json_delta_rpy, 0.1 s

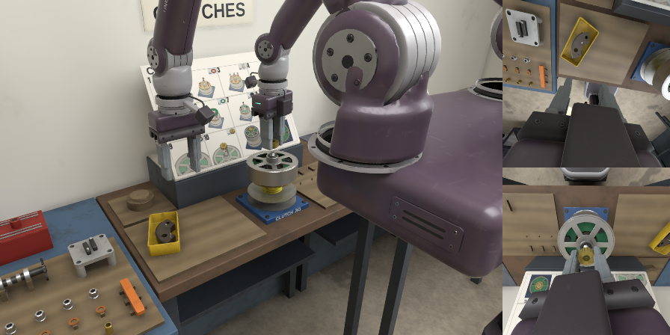R 471 5 179, -1 0 -100, -19 98 0, 29. L 439 263 195, -1 1 -100, 0 -100 -1, 52. Base. Camera -197 532 532, 74 -51 -44, -57 -82 -1

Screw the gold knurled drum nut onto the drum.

{"right": {"position": {"x": 0.2, "y": -1.0, "z": -2.0}, "grip": 0.00}}
